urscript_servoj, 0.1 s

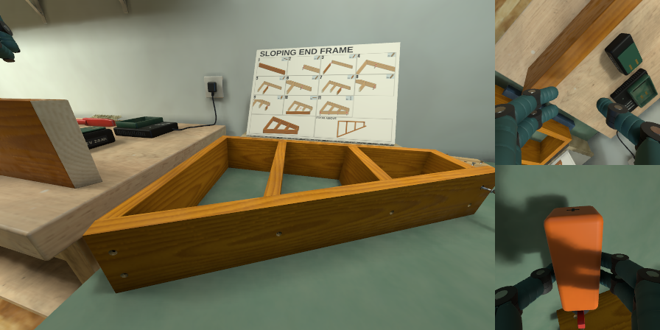R joints 102 122 -121 113 -56 51 68, 293 -469 73, 11 37 -92, -21 92 35, 35, tips 0 -26 145, 12 26 146, -12 26 146. L joints 129 97 -101 113 -81 76 70, 479 353 292, 35 1 -94, 81 49 31, 44, tips 0 31 145, 12 -30 147, -12 -30 147. Torso joints 456. Base. Head 0 25. Camera 197 -1 234, 91 0 -42, 0 -100 0
servoj([1.7811, 2.1378, -2.1076, 1.9638, -0.9834, 0.8963, 1.1788]) # right
rq_move(184) # right
set_thumb([0.000, -0.026, 0.145]) # right
set_index([0.012, 0.026, 0.146]) # right
set_middle([-0.012, 0.026, 0.146]) # right
servoj([2.2560, 1.7003, -1.7567, 1.9743, -1.4140, 1.3185, 1.2276]) # left
rq_move(167) # left
set_thumb([0.000, 0.031, 0.145]) # left
set_index([0.012, -0.030, 0.147]) # left
set_middle([-0.012, -0.030, 0.147]) # left
set_torso([0.456])
set_base([0.000, 0.000, 0.0000])
set_head([-0.0001, 0.4346])

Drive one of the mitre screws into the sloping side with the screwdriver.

servoj([1.7880, 2.1213, -2.1042, 1.9538, -0.9696, 0.8856, 1.1806]) # right
rq_move(214) # right
set_thumb([0.000, 0.009, 0.129]) # right
set_index([0.012, -0.002, 0.135]) # right
set_middle([-0.012, -0.002, 0.135]) # right
servoj([2.2516, 1.6954, -1.7591, 1.9666, -1.4134, 1.3145, 1.2234]) # left
set_index([0.012, -0.030, 0.146]) # left
set_base([0.000, 0.000, -0.0001])
